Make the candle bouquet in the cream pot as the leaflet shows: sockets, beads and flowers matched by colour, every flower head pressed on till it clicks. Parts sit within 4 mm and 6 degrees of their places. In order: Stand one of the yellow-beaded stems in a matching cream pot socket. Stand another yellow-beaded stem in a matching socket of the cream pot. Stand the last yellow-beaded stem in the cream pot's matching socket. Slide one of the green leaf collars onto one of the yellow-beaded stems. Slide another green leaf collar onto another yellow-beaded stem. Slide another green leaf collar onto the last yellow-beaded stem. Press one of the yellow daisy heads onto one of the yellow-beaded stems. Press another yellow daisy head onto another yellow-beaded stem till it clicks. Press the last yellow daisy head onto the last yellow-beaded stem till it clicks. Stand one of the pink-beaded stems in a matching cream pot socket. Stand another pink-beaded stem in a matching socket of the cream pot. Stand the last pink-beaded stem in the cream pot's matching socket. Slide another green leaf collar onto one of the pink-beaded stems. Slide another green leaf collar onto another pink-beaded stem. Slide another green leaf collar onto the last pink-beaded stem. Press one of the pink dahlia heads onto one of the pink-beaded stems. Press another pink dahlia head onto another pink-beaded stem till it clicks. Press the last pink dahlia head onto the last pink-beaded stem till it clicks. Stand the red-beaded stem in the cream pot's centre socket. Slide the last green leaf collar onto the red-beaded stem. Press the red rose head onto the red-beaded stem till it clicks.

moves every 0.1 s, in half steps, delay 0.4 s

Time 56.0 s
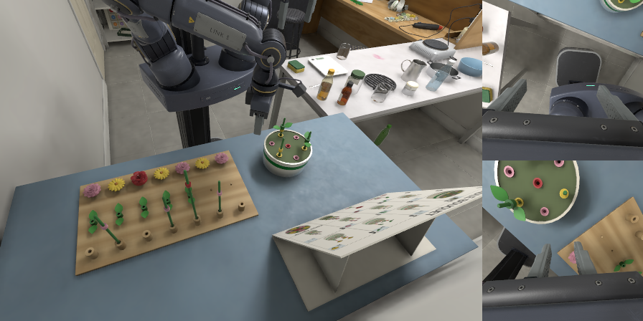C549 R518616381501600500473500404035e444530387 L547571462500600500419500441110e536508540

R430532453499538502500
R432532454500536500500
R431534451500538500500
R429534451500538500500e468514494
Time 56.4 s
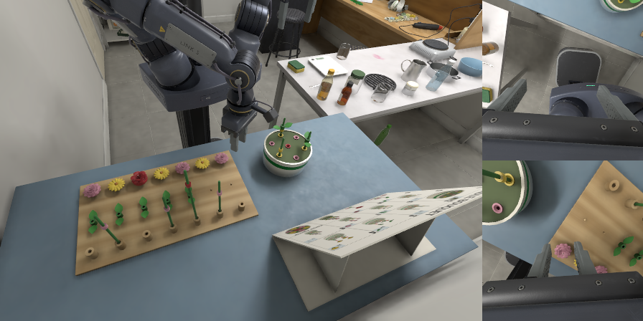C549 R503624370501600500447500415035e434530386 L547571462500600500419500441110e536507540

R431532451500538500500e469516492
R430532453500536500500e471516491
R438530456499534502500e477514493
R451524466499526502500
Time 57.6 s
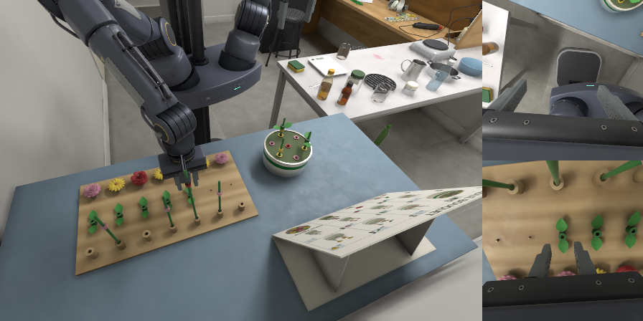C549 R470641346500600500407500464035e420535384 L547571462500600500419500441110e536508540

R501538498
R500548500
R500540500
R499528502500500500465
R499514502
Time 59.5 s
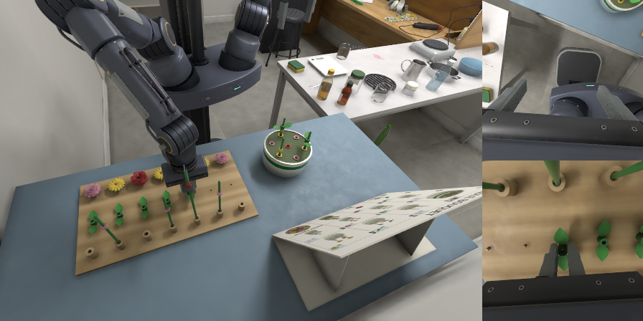C549 R471646346500600500408500462014e422538382 L547571462500600500419500441110e536508540

R589454537500482500500e549498500
R589454537500480500500e551498503
R591452538500480500500e553500501
R591452538500482500500e555502502
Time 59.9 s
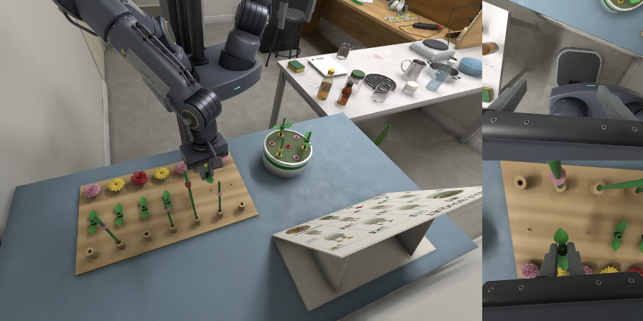C549 R486633352500600500414500449014e427533384 L547571462500600500419500441110e536507539

R589454537500482500500e559504504
R589452537500482500500e562506507
R585454535498482499500e561508509
R577460533499484497500
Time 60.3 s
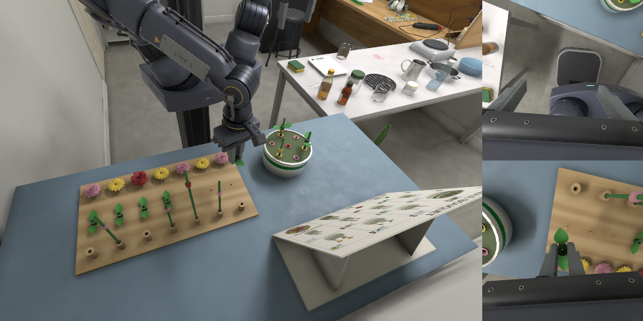C549 R505623359500600500422500437014e438532385 L547571462500600500419500441110e536507540

R555470524501488498500
R535480516500492500500
R517490507
hold
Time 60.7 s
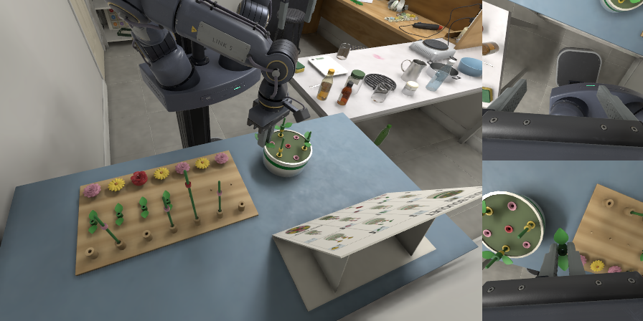C549 R524613367500600500431499427014e451534386 L547571462500600500419500441110e536507540

R497498501
hold
hold
hold
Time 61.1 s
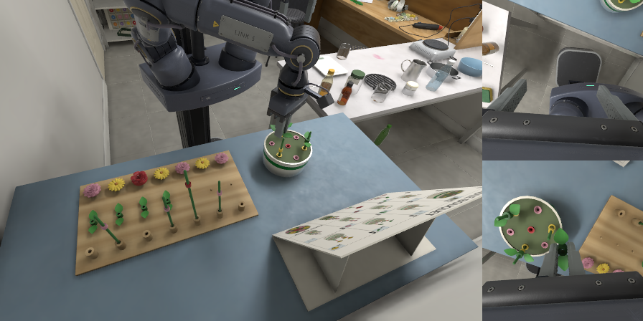C549 R533608371500600500436500423014e458535388 L547571462500600500419500441110e536507540

R505506509
R515514517
R521524523
R519528523
R511528515
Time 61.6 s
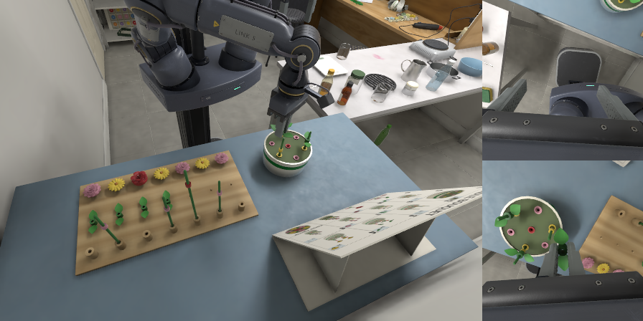C549 R533608371500600500436500423014e458535388 L547571462500600500419500441110e536507540

R503524508
R499524502
R497526501
R497536501
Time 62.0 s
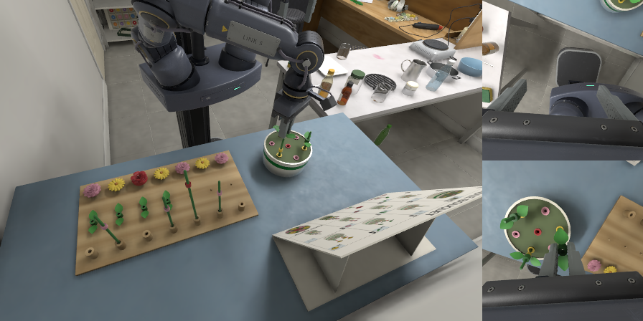C549 R537613375500600500436499423014e462536388 L547571462500600500419500441110e536507540

R497542501
R497540501
R497532501e503520488
R497516501e499514491
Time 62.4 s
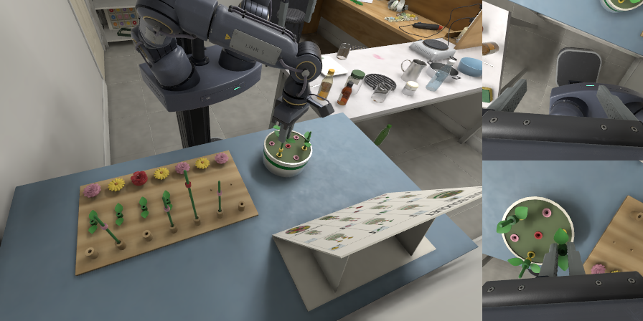C549 R538619375500600500436500423014e464538387 L547571462500600500419500441110e536507540

hold
hold
hold
hold
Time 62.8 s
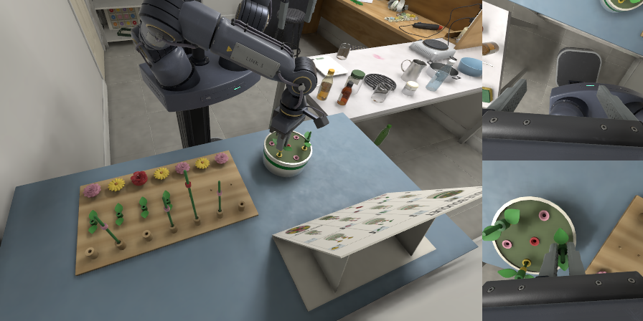C549 R538627376500600500436500423014e465542386 L547571462500600500419500441110e536507540

hold
hold
R497500501
hold
hold
R498500499500500500518
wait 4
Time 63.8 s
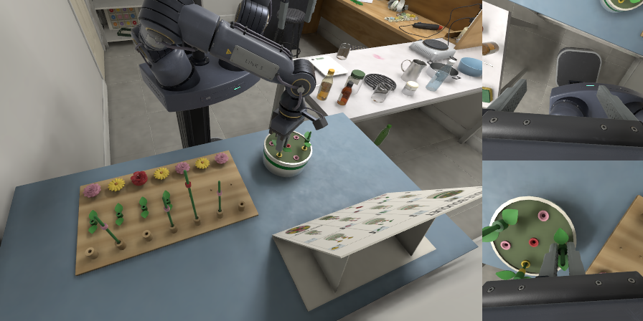C549 R538628376500600500436500423014e465542385 L547571462500600500419500441110e536508540

hold
R499490502
R499478502
R497464501
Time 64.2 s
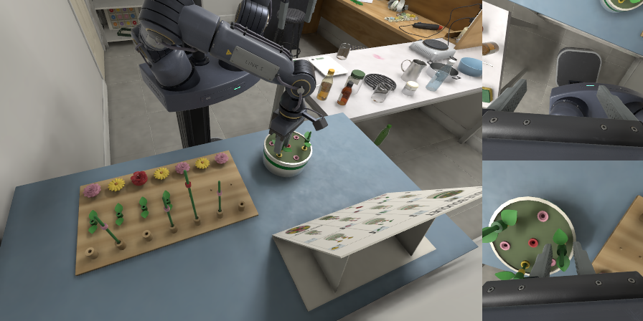C549 R538628375500600500436500423032e465543385 L547571462500600500419500441110e536508540

R497452501
R497442503500498500500
R499438504500496500500
R491448512500492500500
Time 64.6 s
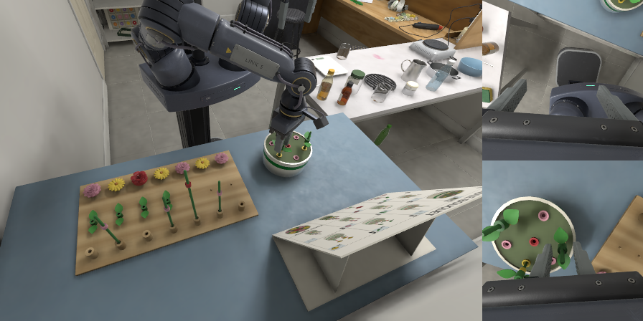C549 R538626375500600500436500423032e464542386 L547571462500600500419500441110e536508540

R479468526500490500500
R460494536500490500533
R440518539500490500500e449480497
R421534527500488500500
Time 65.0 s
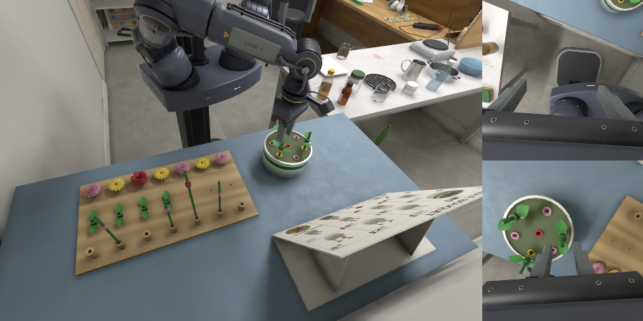C549 R538615376500600499437500422032e462537388 L547571462500600500419500441110e536508540

R408536505500486500500
R401534489502486501500
R403534485502488501500
R403534485500488500500
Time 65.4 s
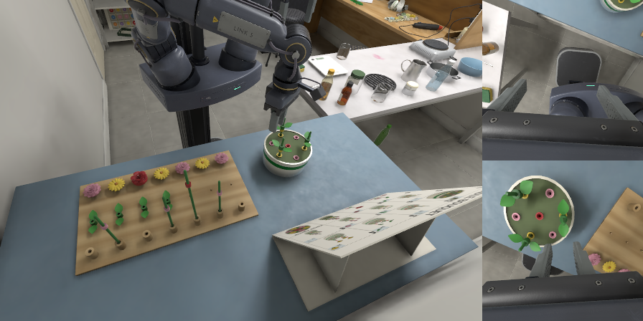C549 R530613382500600499443499418032e455532389 L547571462500600500419500441110e536508540

R400536487500488500500e429492505
R401534485500488500500e431496505
R401534485500486500500
R406536487500486500500
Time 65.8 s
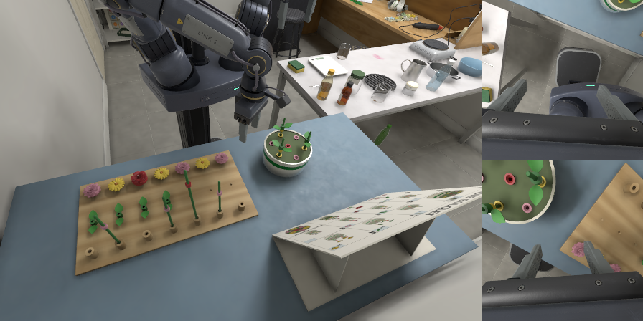C549 R510621381500600500452500412065e439528389 L547571462500600500419500441110e536508540

R421540488500488500500
R441540492499492502500
R469534496499494502500
R489522500
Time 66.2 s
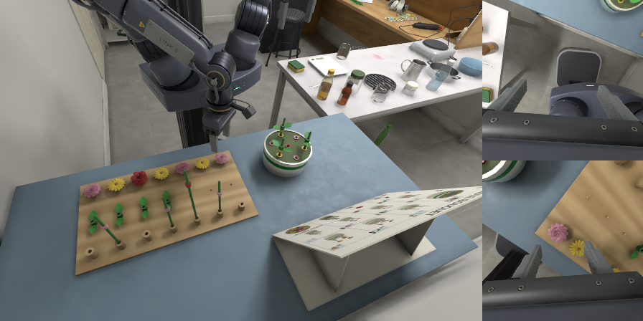C549 R489628377501600500461500408065e424526390 L547571462500600500419500441110e536507540

R497510501500498500500
hold
hold
hold
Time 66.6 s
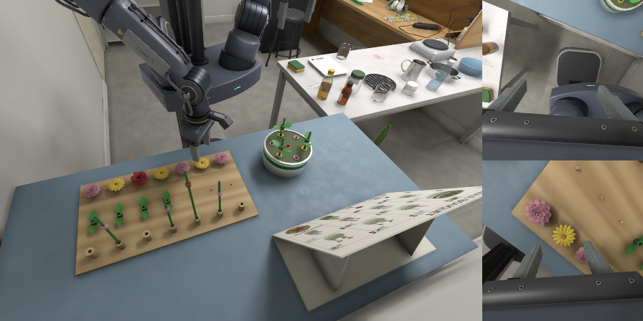C549 R476637375500600500467500406065e418527390 L547571462500600500419500441110e536507539

hold
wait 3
R500512500
R500530500
R500546500
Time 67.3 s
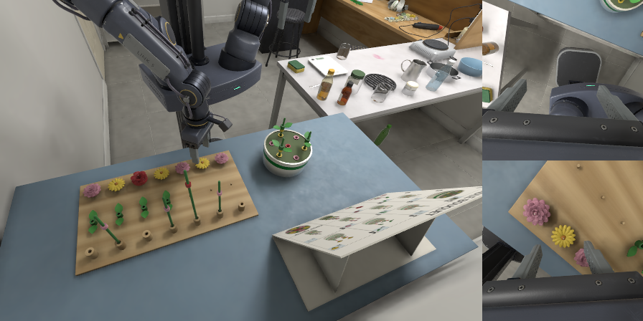C549 R476638375500600500468500405065e419528390 L547571462500600500419500441110e536507539

R500554500e514536469
R500548500
R497532501500500500460
R499516502500500500460
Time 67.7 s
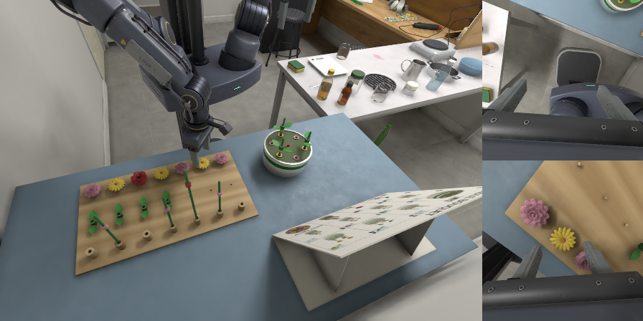C549 R476642375500600500468500405065e420530388 L547571462500600500419500441110e536507539

R499506502500500500460
hold
R499500502
R499500502500500500460
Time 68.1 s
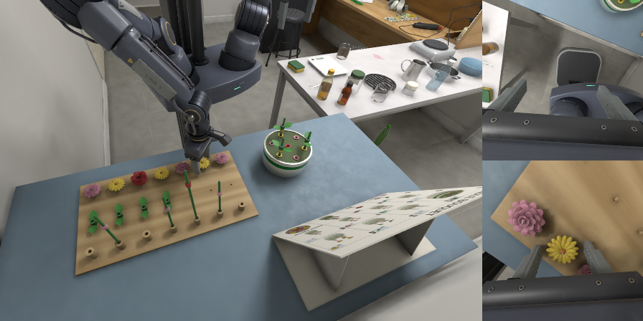C549 R476652375500600500468500405065e422536383 L547571462500600500419500441110e536507540

R499498502500500500490
R499498502500500500490
R499498502498500499490
hold
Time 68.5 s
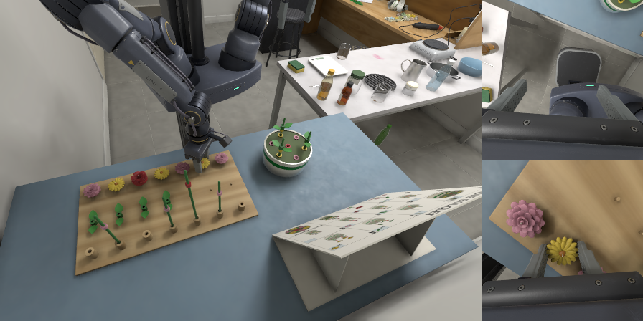C549 R476652375500600500468500405045e423537382 L547571462500600500419500441110e536507540

R499498502500500500500
hold
hold
R499486502
R499466502
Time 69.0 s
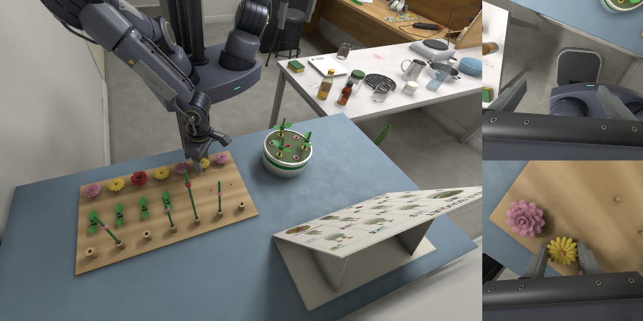C549 R476652375500600499468500405045e423536382 L547571462500600500419500441110e536507540

R500438500500502500500
R504416501500504500500
R518402503500506500500
R535404503500506500500e496466533
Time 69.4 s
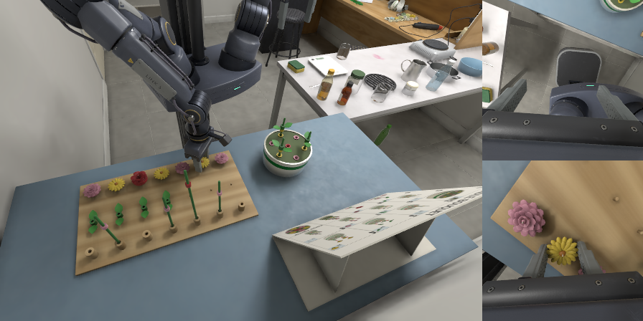C549 R476650375500600500468500405045e423536383 L547571462500600500419500441110e536507540

R561418504500506500500e517486511
R582438504500506500500
R597458506500504500500
R603472506500504500500
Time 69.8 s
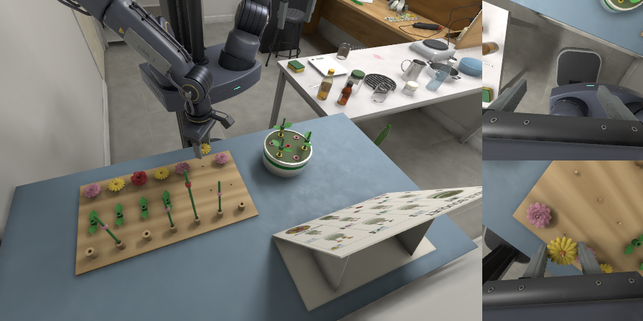C549 R479632375500600499465499406045e419526391 L547571462500600500419500441110e536507540

R605476507500506500500
R607476507500506500500
R605478507
R609478506499504497500e588532489
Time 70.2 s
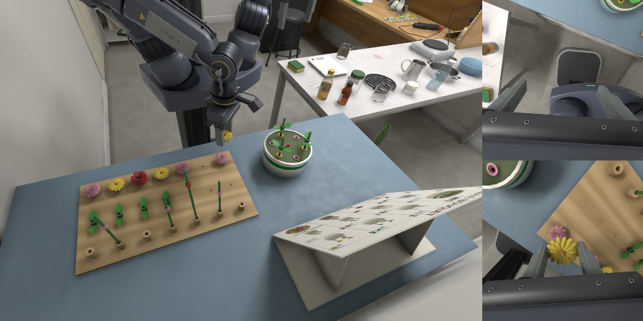C549 R497620376500600500462500408045e427525391 L547571462500600500419500441110e536507539

R607476506499506497500e588534496
R606476505498506499500
R604478504498504499500
R605478507500504500500
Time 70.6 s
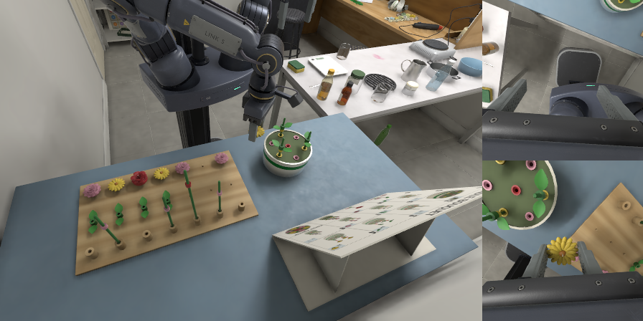C549 R520615377499600500458500409045e444530387 L547571462500600500419500441110e536508540

R601478505500504500500
R591480503499504497500
R567484505499504497500
R543488504
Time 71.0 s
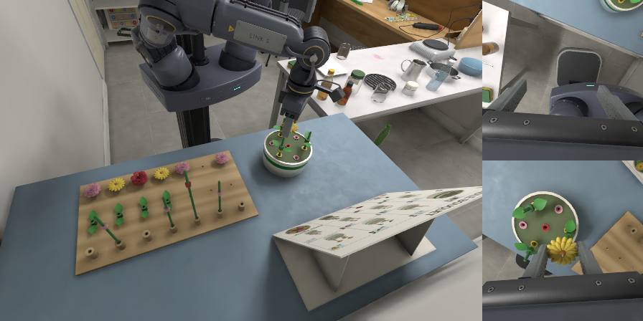C549 R543610378500600500455500411045e464537388 L547571462500600500419500441110e536508540

R519494501
hold
hold
hold
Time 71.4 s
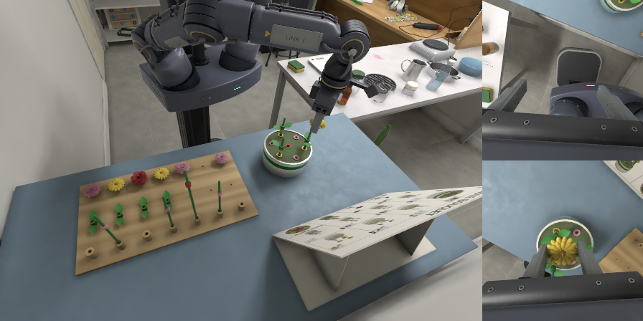C549 R561607379500600500452500412045e483546396 L547571462500600500419500441110e536508540

hold
hold
R496498499
hold
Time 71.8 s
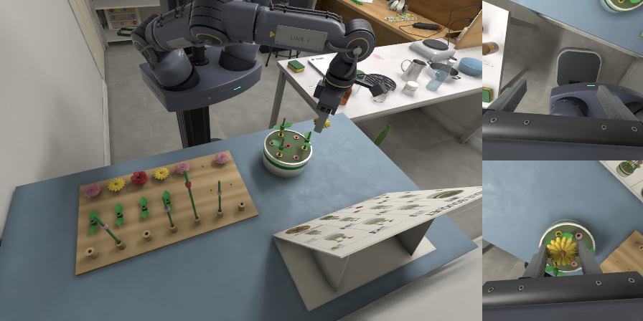C549 R562607379500600500452500412045e486547397 L547571462500600500419500441110e536508540

R496498500
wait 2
R493506508
R489516517
R486524525
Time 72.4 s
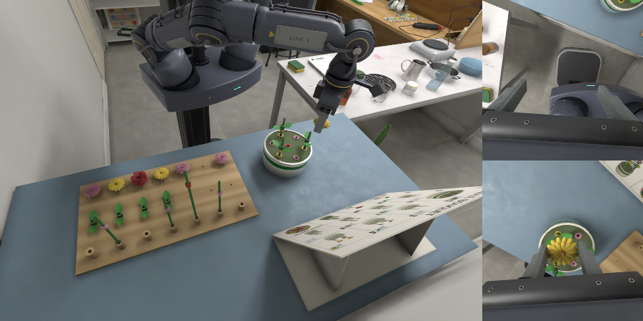C549 R562607379500600500452500412045e486547397 L547571462500600500419500441110e536508540

R485530526
R489530517e490504487
R493524508e494512487
R497522503e500512494
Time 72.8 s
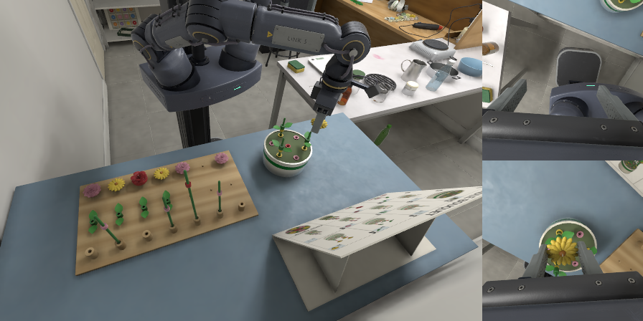C549 R561609381500600500452500412045e484546396 L547571462500600500419500441110e536508540

R497522501
R497522501
R497522501
R498522499
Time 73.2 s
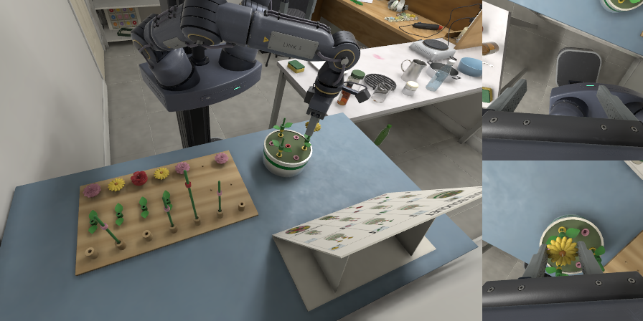C549 R559615384500600500452500412045e482546394 L547571462500600500419500441110e536507540

R497526501
R497526501
hold
hold
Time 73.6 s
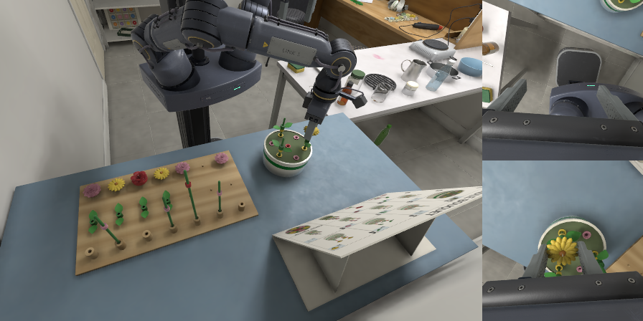C549 R559619384500600500452500412045e482548394 L547571462500600500419500441110e536508540

hold
R496514500
R496502500
R495490502
R497482503
R497482503
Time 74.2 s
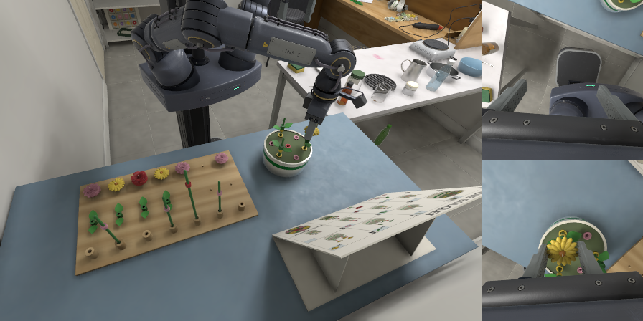C549 R560619384501600499452500412045e483548394 L547571462500600500419500441110e536508539

R497490503
hold
hold
R499502502
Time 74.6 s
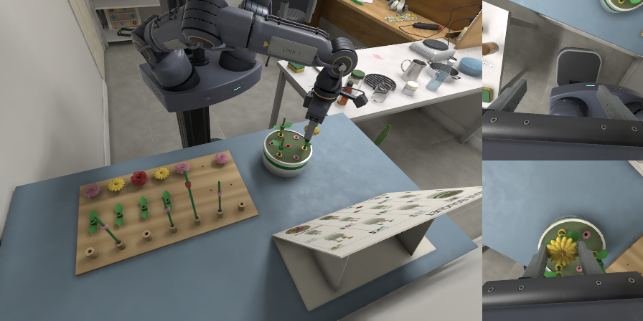C549 R559617384500600500452500412045e482547394 L547571462500600500419500441110e536508540

R499508502
R497510501
R497510501500500500520
hold
hold
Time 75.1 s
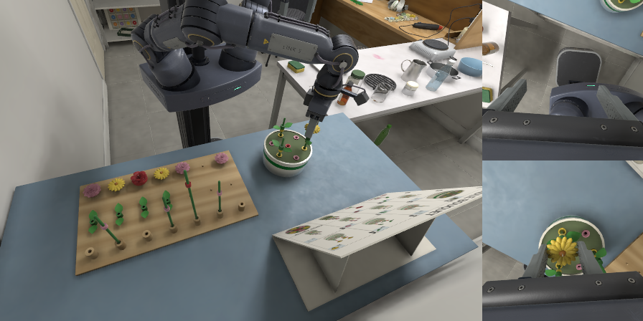C549 R559617384500600500452500412045e482547394 L547571462500600500419500441110e536508540

hold
R497500501
R497500501
R497496501
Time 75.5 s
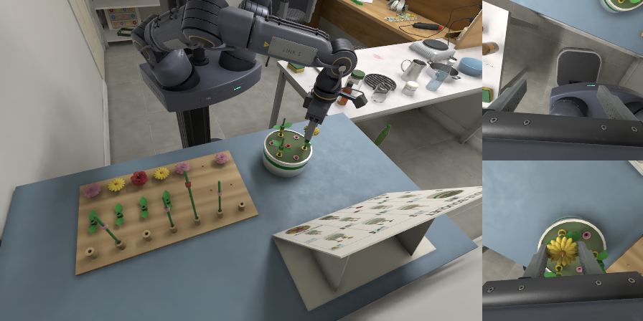C549 R560619384500600499452499412045e483548394 L547571462500600500419500441110e536508540

R497484501
R497468501
R497452501
R496438500
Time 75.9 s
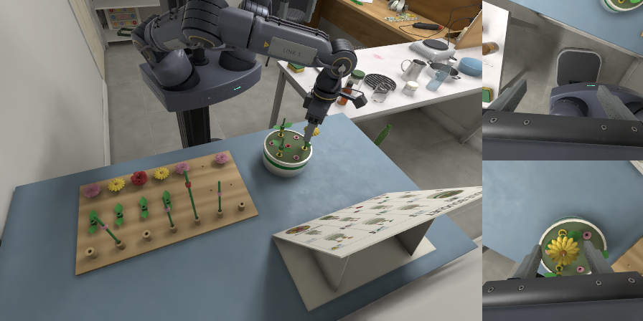C549 R560619384500600500452500412065e483548394 L547571462500600500419500441110e536508540

R484424498500498500500e486476503
R465422495500496500500
R440448489500496500500
R417480487500494500500
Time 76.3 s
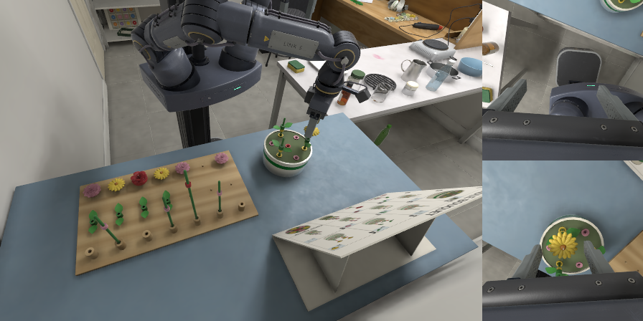C549 R559613384500600500452500412065e482545395 L547571462500600500419500441110e536508540

R401510483
R397528483500496500500
R395538483502496501500
R396538485502496501500e412486483
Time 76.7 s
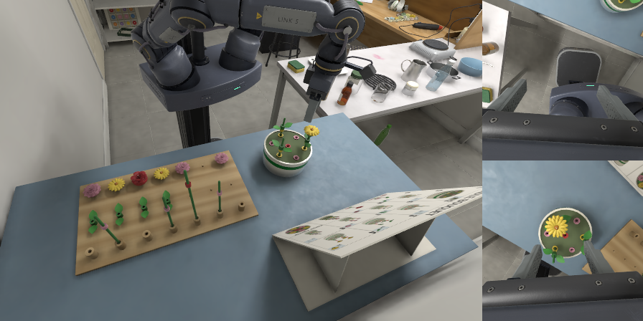C549 R553599383500600499454500411065e475538394 L547571462500600500419500441110e536507540

R397540483500496500500
R395540483500496500500
R399538484
R396538485500496500500
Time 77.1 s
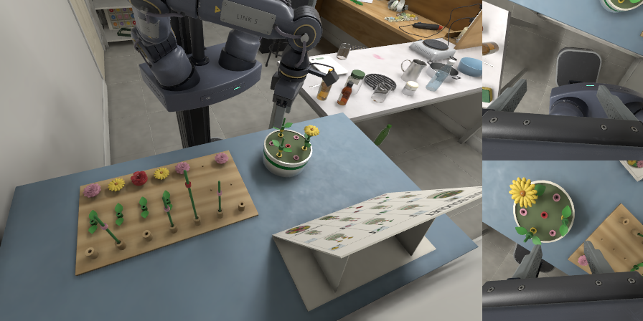C549 R531604379500600500457500410065e455531390 L547571462500600500419500441110e536507540

R399538484
R399538484499496502500e434494510
R399538484501496503500
R399538484502496501500
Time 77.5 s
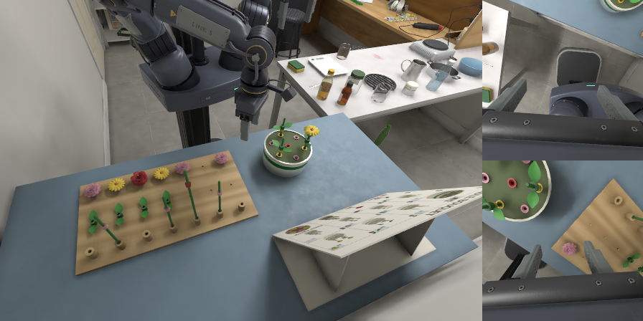C549 R509613375500600500459500409065e437527389 L547571462500600500419500441110e536508540

R395538483500496500500
R397538483
R397538483500496500500
R399540484500496500500
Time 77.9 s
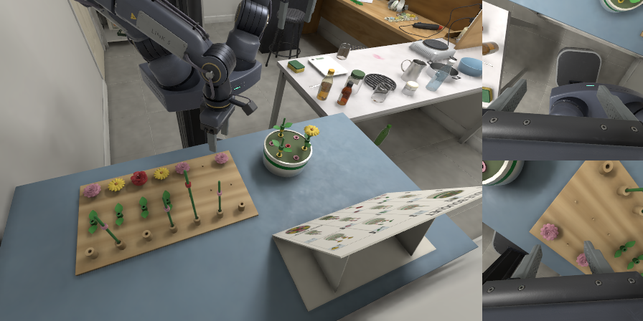C549 R488621371500600500462500407065e422525392 L547571462500600500419500441110e536507540

R404536486500496500500e456506515
R409534486e459508512
R431524490499498502500e470506510
R458514497
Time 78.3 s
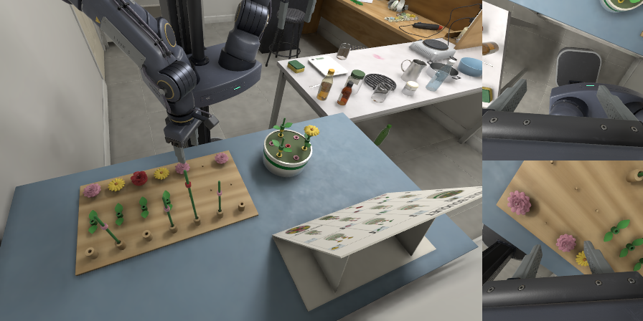C549 R465630367500600500465500406065e410524397 L547571462500600500419500441110e536507539

R481506499
R493502502500500500500
hold
hold
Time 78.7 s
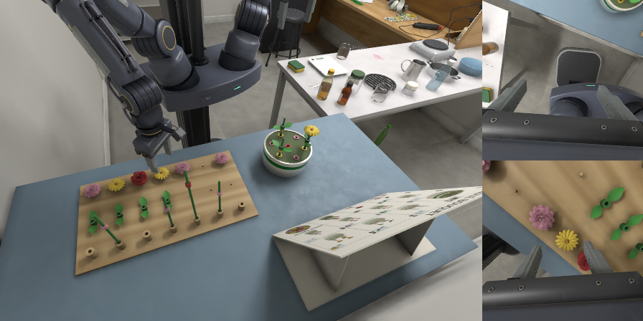C549 R447637363500600500467500406065e402525399 L547571462500600500419500441110e536507539

hold
hold
R501498503
hold
R501498503
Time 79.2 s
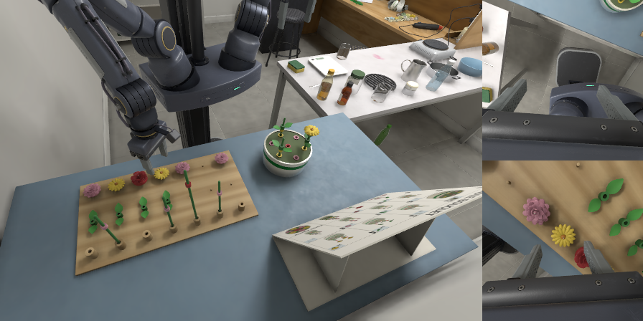C549 R445638363500600500467500405065e401525400 L547571462500600500419500441110e536508539

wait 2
R500514500
R500530500
R501546498
R500554500
R499548502
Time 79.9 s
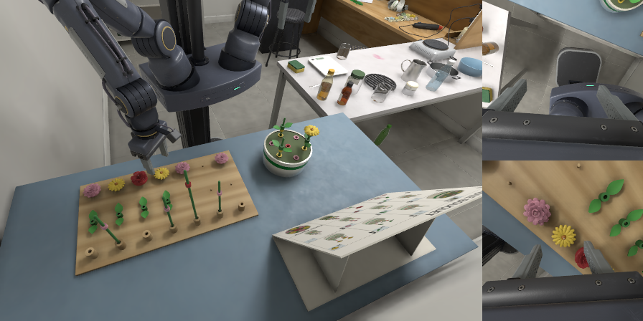C549 R445638363500600500467500405065e401525399 L547571462500600500419500441110e536508539

R499532502498500499460
R499516502498500499460
R499504502500500500460
R499500502
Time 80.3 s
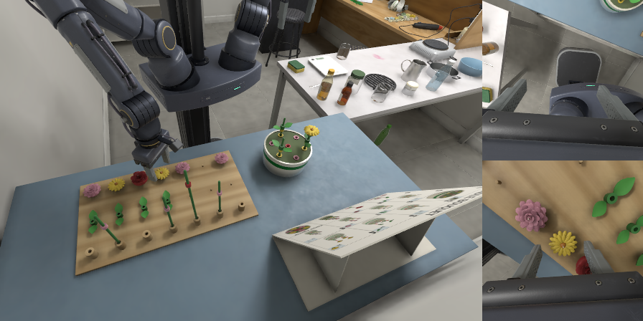C549 R445647363500600500467500405065e402531393 L547571462500600500419500441110e536508539

hold
R499498502500500500460
R499498502500500500490
R499498502498500499490
